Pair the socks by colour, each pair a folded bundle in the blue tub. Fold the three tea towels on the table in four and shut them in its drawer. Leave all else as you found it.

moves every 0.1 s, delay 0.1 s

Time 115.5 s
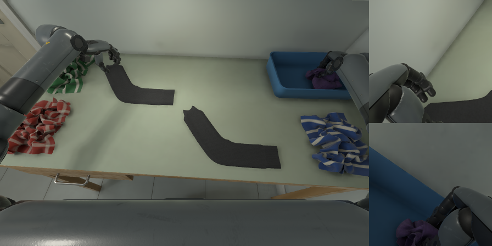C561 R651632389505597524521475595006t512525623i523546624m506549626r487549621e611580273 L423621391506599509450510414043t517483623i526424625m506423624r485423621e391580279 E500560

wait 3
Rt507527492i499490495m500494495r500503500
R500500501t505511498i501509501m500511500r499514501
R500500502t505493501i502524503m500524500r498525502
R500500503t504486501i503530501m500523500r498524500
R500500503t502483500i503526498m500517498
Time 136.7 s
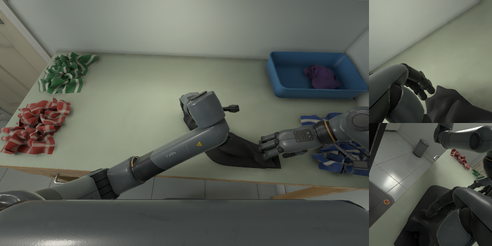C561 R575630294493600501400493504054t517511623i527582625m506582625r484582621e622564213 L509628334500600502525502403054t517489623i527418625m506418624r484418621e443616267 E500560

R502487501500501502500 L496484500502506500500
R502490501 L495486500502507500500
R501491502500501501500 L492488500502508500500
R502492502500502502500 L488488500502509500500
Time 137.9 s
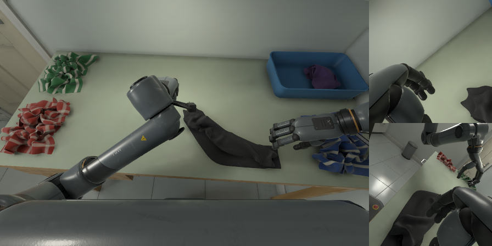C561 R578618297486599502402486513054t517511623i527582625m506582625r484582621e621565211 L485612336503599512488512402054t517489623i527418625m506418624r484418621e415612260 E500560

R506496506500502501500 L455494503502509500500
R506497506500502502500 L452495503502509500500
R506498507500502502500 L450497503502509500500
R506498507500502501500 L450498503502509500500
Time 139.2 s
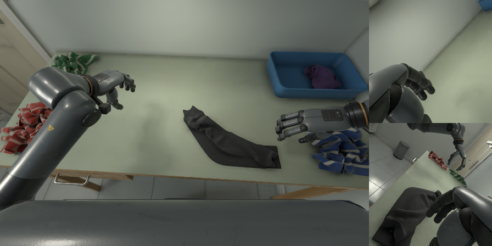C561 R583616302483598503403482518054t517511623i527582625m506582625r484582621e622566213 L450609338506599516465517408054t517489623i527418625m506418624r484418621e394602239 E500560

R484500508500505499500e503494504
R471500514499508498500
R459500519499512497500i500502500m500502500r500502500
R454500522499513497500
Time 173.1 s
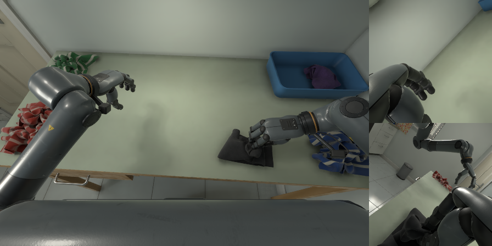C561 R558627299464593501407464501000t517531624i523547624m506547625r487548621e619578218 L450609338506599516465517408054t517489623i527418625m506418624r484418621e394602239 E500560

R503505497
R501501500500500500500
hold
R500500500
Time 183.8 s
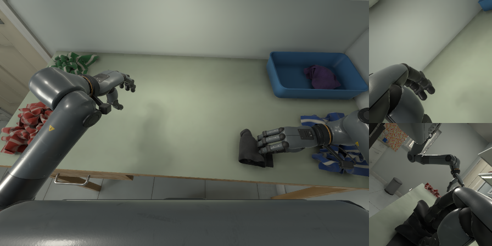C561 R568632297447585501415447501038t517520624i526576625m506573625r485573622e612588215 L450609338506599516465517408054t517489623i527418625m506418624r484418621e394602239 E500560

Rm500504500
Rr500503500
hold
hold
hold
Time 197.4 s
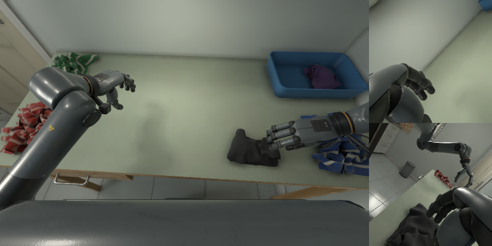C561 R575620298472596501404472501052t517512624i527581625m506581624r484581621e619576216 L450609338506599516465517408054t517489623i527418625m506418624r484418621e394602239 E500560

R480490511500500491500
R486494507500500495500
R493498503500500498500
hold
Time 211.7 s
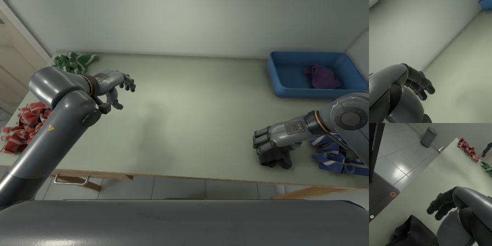C561 R570628296510600499401510504068t517505624i527589625m506589624r484590621e616583216 L450609338506599516465517408054t517489623i527418625m506418624r484418621e394602239 E500560

R500516500
R500515500
R500514500
R500513500
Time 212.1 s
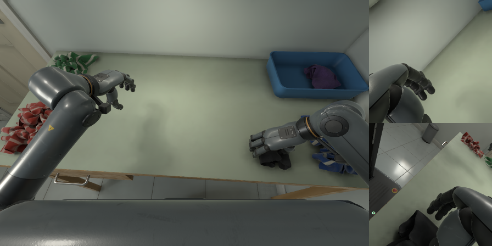C561 R570635296511599500401510505068t517504624i527589625m506589624r484590621e615584215 L450609338506599516465517408054t517489623i527418625m506418624r484418621e394602239 E500560

R500510500
R500506500
R500503500
hold
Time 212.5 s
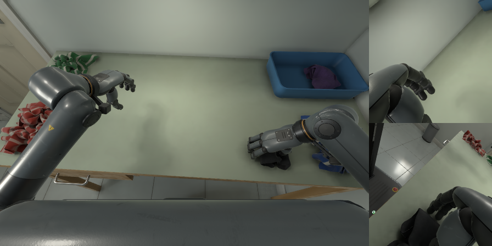C561 R570637296511599500401511505069t517503623i527589625m506589624r484590621e615584215 L450609338506599516465517408054t517489623i527418625m506418624r484418621e394602239 E500560

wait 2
Rt500507500i500496500m500495500r500495500
hold
Ri500496500m500495500r500495500
Rt500507500i500495500m500495500r500495500
Rt500502500m500495500r500495500
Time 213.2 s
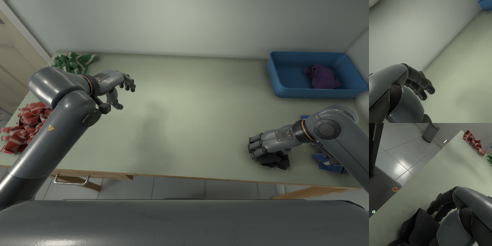C561 R570637296511599500401511505064t517505623i527587625m506584624r484584621e615584215 L450609338506599516465517408054t517489623i527418625m506418624r484418621e394602239 E500560

Ri500495500m500495500r500495500
Ri500495500m500495500r500495500
Ri500495500m500495500r500495500
Ri500495500m500495500r500495500
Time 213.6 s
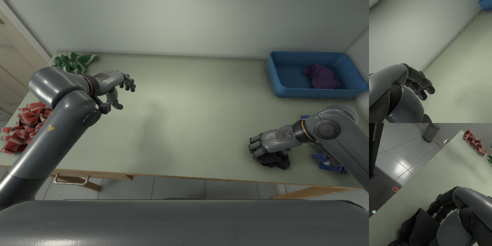C561 R570637296511599500401511505058t517505623i527581625m506578624r485578621e615584215 L450609338506599516465517408054t517489623i527418625m506418624r484418621e394602239 E500560

Ri500495500m500495501r500495500
Ri500495500m500496501r500495500
Ri500495500m500495500r500495500
Ri500495500m500494500r500495500
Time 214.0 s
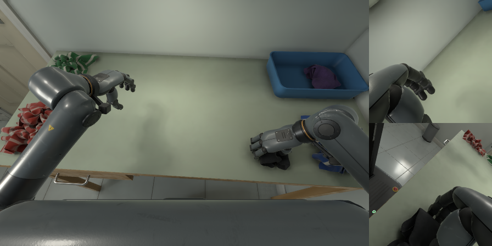C561 R570638296511599500401511505052t517505623i526575625m506572625r485572621e615584215 L450609338506599516465517408054t517489623i527418625m506418624r484418621e394602239 E500560

Ri500495500m500494500r500495500
Ri500495500m500494500r500495500
Ri499495500m500494500r500495500
Ri499495500m500494500r500495500
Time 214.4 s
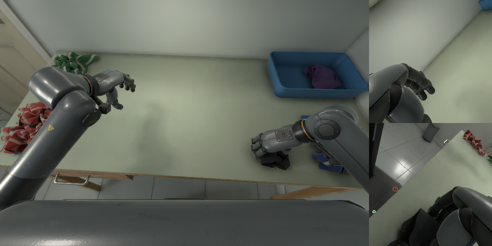C561 R570638296511599500401511505045t517505623i525569625m506565625r486566621e615584215 L450609338506599516465517408054t517489623i527418625m506418624r484418621e394602239 E500560

Ri499495500m500494500r500495500
Ri499494500m500494500r500495500
Ri499494500m500494500r500495500
Ri499494499m500494499r500495500
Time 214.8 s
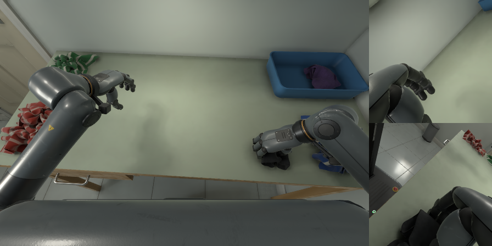C561 R570638296511599500401511505038t517505623i525562625m506558625r486560621e615584215 L450609338506599516465517408054t517489623i527418625m506418624r484418621e394602239 E500560

Ri499494499m500493499r500495500
Ri499494500m500494500r500495500
Rm500494499r500495500
Ri500495500m500496499r500495500
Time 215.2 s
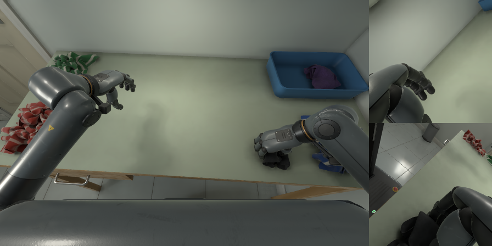C561 R570637296511599500401511505031t517505623i524555625m506550625r487553621e615584215 L450609338506599516465517408054t517489623i527418625m506418624r484418621e394602239 E500560

Ri499494499m500497499r500495500
Ri499494499r500496500
Rt500514500i500497499
Rt501526498i499492496m500495497
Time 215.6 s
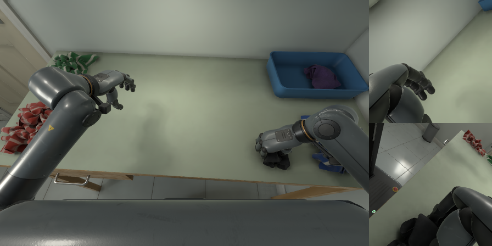C561 R570637296511599500401511505028t517505623i524551625m506549625r487548621e615584215 L450609338506599516465517408054t517489623i527418625m506418624r484418621e394602239 E500560

Rt502537495i499486494m500491496
R500502500t503538492i499484493m500491495
Rt503536492i499486494
Rt503536491i499487493
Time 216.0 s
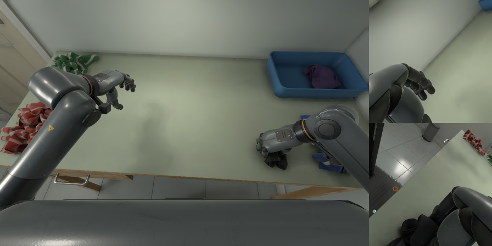C561 R571637297511599501401511505015t516514624i523545623m506546624r487548621e615584215 L450608338506599516465517408054t517489623i527418625m506418624r484418621e394602239 E500560

Rt503537490
hold
Rt504537491i499487494
hold
Rt504537490
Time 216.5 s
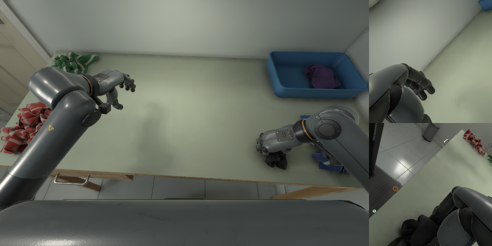C561 R571637297512599500401512505014t516515624i523544623m506546624r487548621e615584215 L450608338506599516465517408054t517489623i527418625m506418624r484418621e394602239 E500560

Rt504538490
hold
R498501500
R498498500499499502500
R498492501500499503500
R498485502500500505500
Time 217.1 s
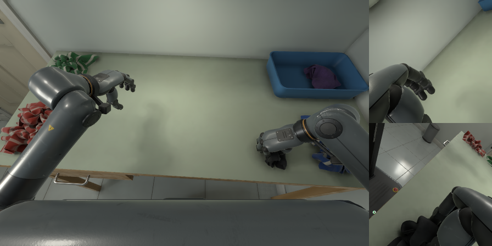C561 R570636296510600500401510504013t516516624i523545623m506547624r487548621e615584215 L450609338506599516465517408054t517489623i527418625m506418624r484418621e394602239 E500560

R499480502500500505500
R500477503500500505500
R501477505500500505500
R502478506500501505500
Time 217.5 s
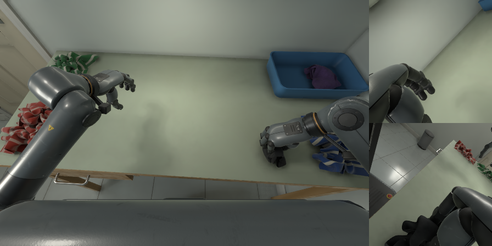C561 R570626298502600501400502504012t516517624i523545623m506547624r487548621e615584216 L450608338506599516465517408054t517489623i527418625m506418624r484418621e394602239 E500560

R503477510500503506500
R505476516500505508500t504536490
R508476522501505509500
R509477526501505509500
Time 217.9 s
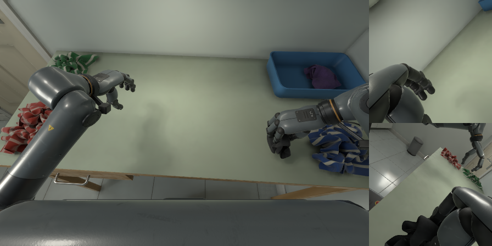C561 R572615306489599502401489511012t516518624i523546623m506548625r487549622e615586220 L450608338506599516465517408054t517489623i527418625m506418624r484418621e394602239 E500560

R510479528501506508500
R510482527501508508500
R510485524502510507500
R509487522502512506500
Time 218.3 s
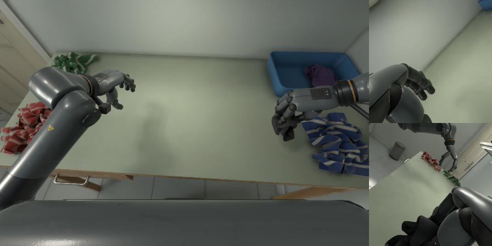C561 R576607317478597507406477523012t515518624i523546624m506548625r487549622e615588227 L450609338506599516465517408054t517489623i527418625m506418624r484418621e394602239 E500560

R508488521503514505500
R508488520503514505500
R508489519503514505500
R508490520503515505500
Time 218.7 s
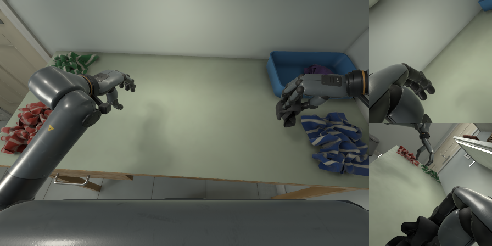C561 R579603326473595514413470539012t514518623i523546624m506549625r487549622e614590228 L450609338506599516465517408054t517489623i527418625m506418624r484418621e394602239 E500560

R508492519502515505500t506535490
R508493519502514505500
R509494519503514504500
R509496518503515504500
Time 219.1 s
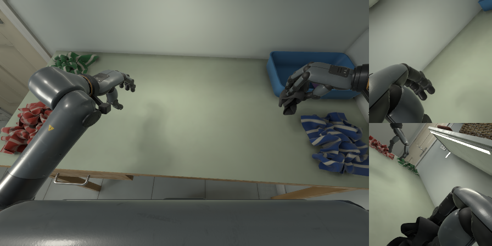C561 R583599334471593524426463556012t512519623i523546624m506549625r487550622e613592229 L450609338506599516465517408054t517489623i527418625m506418624r484418621e394602239 E500560

R507497515503513504500
R504498510502509503500
R502500505
R501500502501502500500
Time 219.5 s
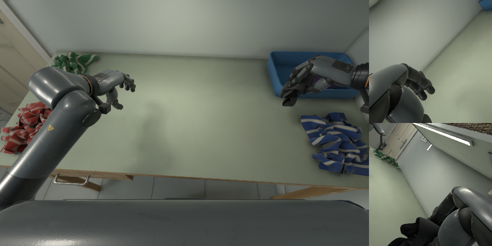C561 R585599339470591530436458564012t512519623i523546624m506549625r487550622e611594229 L450609338506599516465517408054t517489623i527418625m506418624r484418621e394602239 E500560

hold
R500500499
hold
hold
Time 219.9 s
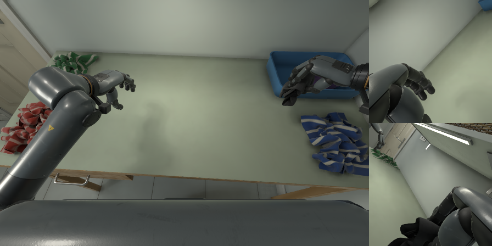C561 R585599339471591531436458564012t512519623i523546624m506549625r487550622e611594228 L450609338506599516465517408054t517489623i527418625m506418624r484418621e394602239 E500560

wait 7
R503500504500502500500
R508500510500505501500
R515500518500510501500
R522500525500514500500
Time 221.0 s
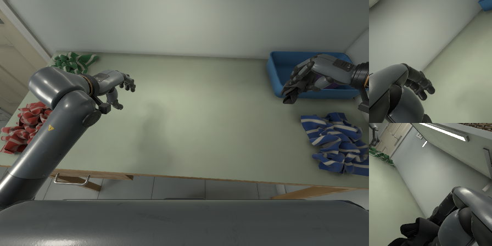C561 R589599344473590533442457569012t512519623i523546624m506549625r487550622e611594230 L450609338506599516465517408054t517489623i527418625m506418624r484418621e394602239 E500560

R523500527500515500500
R522500526500516500500
R521501524501516500500
R520501523501516500500
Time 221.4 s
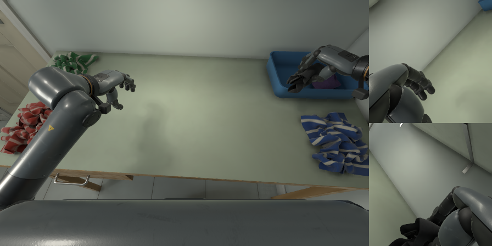C561 R599599355481590538459457580012t511519623i523546623m506549625r487550622e612593235 L450609338506599516465517408054t517489623i527418625m506418624r484418621e394602239 E500560

R518502522501516500500
R516502521501516500500
R514503519500516500500
R512503518500516500500r501493497
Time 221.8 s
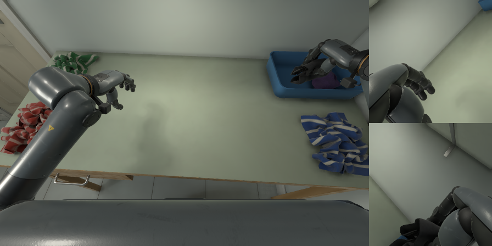C561 R608601365491590542481457588012t511519623i523546623m506549625r487550622e611595240 L450609338506599516465517408054t517489623i527418625m506418624r484418621e394602239 E500560

R510503516500515499500
R509505514499513499500
R509511513498510500500
R508518512496507500500
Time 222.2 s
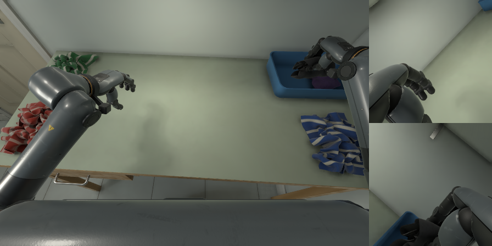C561 R612604371498591541496459591012t511519623i523546623m506549625r487548622e608598245 L450609338506599516465517408054t517489623i527418625m506418624r484418621e394602239 E500560

R507525511495506500500
R506528510495506499500
R505529510495506499500
R503527510495505500500
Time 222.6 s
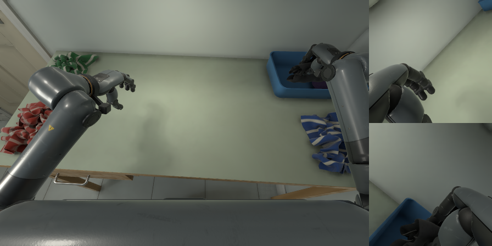C561 R615615375501594534502466594012t511519623i523546623m506549625r487548622e605600250 L450609338506599516465517408054t517489623i527418625m506418624r484418621e394602239 E500560

R501523511495504500500
R501519512495502500500
R500516513495501500500
R500515513495501500500
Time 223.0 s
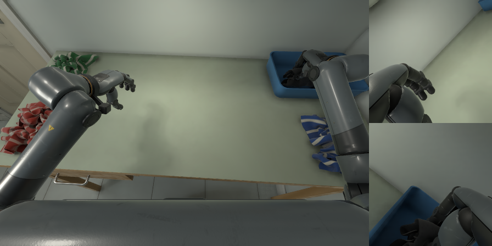C561 R615624380502596527506473596012t511519623i523546623m506549625r487548621e603600257 L450609338506599516465517408054t517489623i527418625m506418624r484418621e394602239 E500560

R500515514496500500500
R500514514496500500500
R500512515495500500500
R500510515496500500500r500496498
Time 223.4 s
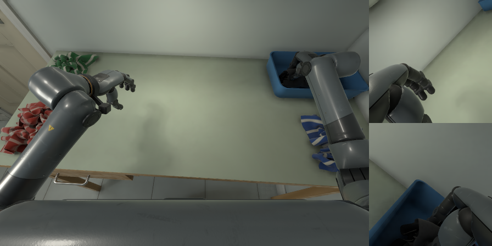C561 R615631386502598520506480598012t512519623i523546623m506549625r487548621e601598265 L450609338506599516465517408054t517489623i527418625m506418624r484418621e394602239 E500560

R500507511497501500500
R500504506498501500500
R500501503
hold
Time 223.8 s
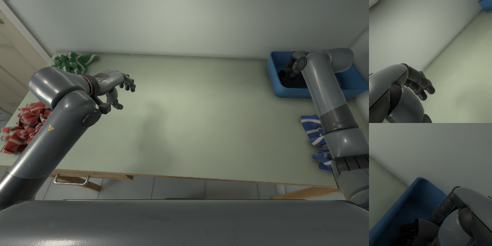C561 R615633389502598518506482598012t512519623i523546623m506549625r487547621e599597270 L450609338506599516465517408054t517489623i527418625m506418624r484418621e394602239 E500560

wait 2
Rt507533492i499487494m500491496r500498498
R500500501t506523496i500501499m500504499r499507500
R500500502t505505500i502522503m500522501r498524501
R500500503t505494501i503531502m500530500r498527501
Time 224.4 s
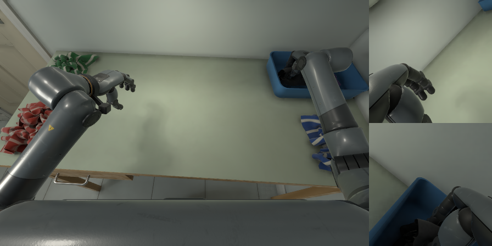C561 R615633390502598518506482598017t513521624i524553626m506557625r487557622e599597271 L450609338506599516465517408054t517489623i527418625m506418624r484418621e394602239 E500560

Rt504489500i503528499m500525499r498527499
R500500502t503489499i502519497r499514498
R500500502t502493499i501508498r499506499
R500499502t501497500i500502500m500501500
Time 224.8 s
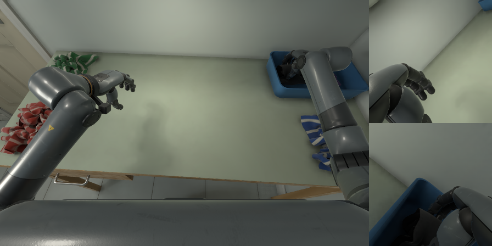C561 R615633391502598517506482598054t518510623i527582624m506581625r484582621e599596272 L450609338506599516465517408054t517489623i527418625m506418624r484418621e394602239 E500560

Rt499501500
Rt499503500
R500500500
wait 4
R500496500
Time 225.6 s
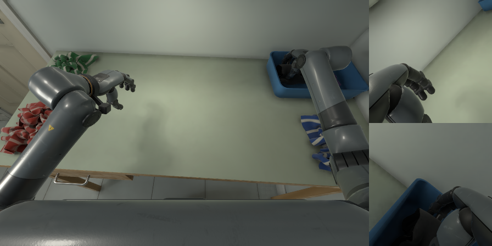C561 R615633391502598517506482598053t517512623i527581625m506581625r484582621e599596272 L450609338506599516465517408054t517489623i527418625m506418624r484418621e394602239 E500560

R500490499501500500500
R500482498503500500500
R500476496504500500500
R500473494504499500500
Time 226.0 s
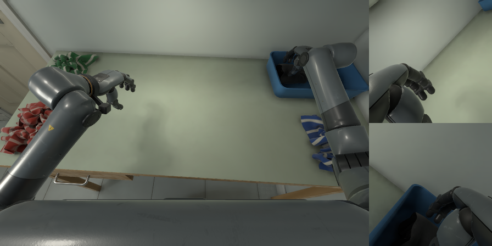C561 R615626391502598521506479597053t517512623i527581625m506581625r484582621e600596270 L450609338506599516465517408054t517489623i527418625m506418624r484418621e394602239 E500560

R499474492504499500500
R496475486504499500500
R493476478504498500500
R488476471505498500500
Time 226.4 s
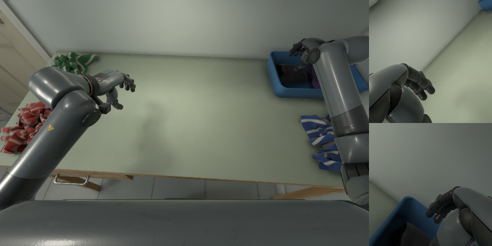C561 R613613383502596529504471596053t517512623i527581625m506581625r484582621e604597263 L450609338506599516465517408054t517489623i527418625m506418624r484418621e394602239 E500560

R484478465504498500500
R482484463503497500500
R480488465503496500500
R479492466500493500500
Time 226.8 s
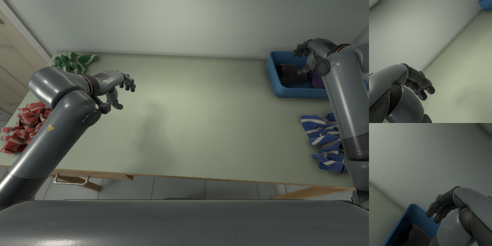C561 R606606370501594534500466594053t517512623i527581625m506581625r484582621e605600248 L450609338506599516465517408054t517489623i527418625m506418624r484418621e394602239 E500560

R477495467497491500500
R474496468496490500500
R472497468496490500500
R468498467496489500500
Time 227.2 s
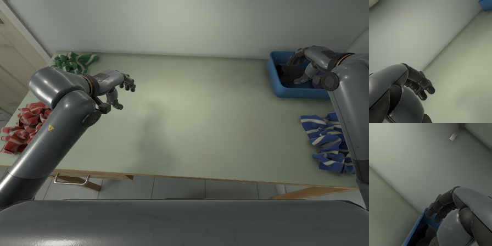C561 R593604354497596529485471594053t517512623i527581625m506581625r484582621e607599237 L450609338506599516465517408054t517489623i527418625m506418624r484418621e394602239 E500560

R468499468496490500500
R475500475497492500500
R484500485498495500500
R492501494
